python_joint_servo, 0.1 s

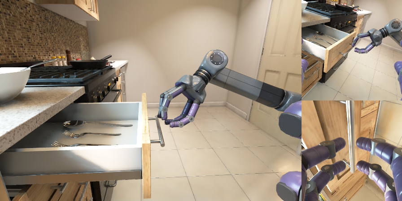R joints -16 -3 19 127 -144 74 -25, 570 -209 67, 67 34 -66, -70 1 -71, 16, tips 22 -18 175, 22 17 175, -22 17 175, -22 -20 176. L joints -12 9 26 117 -81 90 -149, 485 183 247, 36 -93 -7, -91 -36 20, 151, tips 22 88 176, 22 -88 176, -22 -88 176, -22 88 176. Torso joints 597. Camera 650 274 282, -5 -95 -30, -100 5 -1
right.servo_j([-0.284, -0.058, 0.338, 2.213, -2.506, 1.300, -0.436])
right.gripper.move(0.016)
right.move_thumb(0.022, -0.018, 0.175)
right.move_index(0.022, 0.017, 0.175)
right.move_middle(-0.022, 0.017, 0.175)
right.move_ring(-0.022, -0.020, 0.176)
left.servo_j([-0.210, 0.149, 0.446, 2.049, -1.410, 1.565, -2.598])
left.gripper.move(0.151)
left.move_thumb(0.022, 0.088, 0.176)
left.move_index(0.022, -0.088, 0.176)
left.move_middle(-0.022, -0.088, 0.176)
left.move_ring(-0.022, 0.088, 0.176)
torso.move(0.597)

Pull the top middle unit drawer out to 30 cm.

right.servo_j([-0.313, -0.050, 0.379, 2.278, -2.469, 1.348, -0.429])
right.gripper.move(0.059)
right.move_thumb(0.022, -0.042, 0.176)
right.move_index(0.022, 0.043, 0.176)
right.move_middle(-0.022, 0.042, 0.176)
right.move_ring(-0.022, -0.043, 0.176)
left.servo_j([-0.210, 0.150, 0.447, 2.050, -1.410, 1.564, -2.596])
